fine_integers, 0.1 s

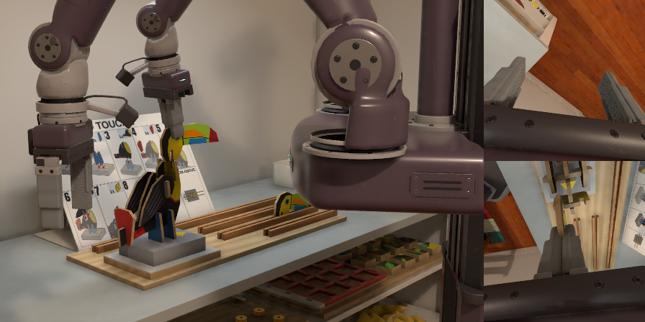R 412 -285 1061, -11 -16 -98, 82 -57 0, 5. L 452 174 1017, 0 0 -100, 0 100 0, 94. Base. Camera 73 1065 1267, 15 -97 -19, -99 -15 0
41247,-28474,106122,26947,14090,-2566,515,45165,17425,101739,7,-31400,-46,9400,0,0,0

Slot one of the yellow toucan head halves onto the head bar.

41261,-28508,105631,26916,14071,-2594,0,45158,17448,101734,7,-31404,-37,9400,10,7,0
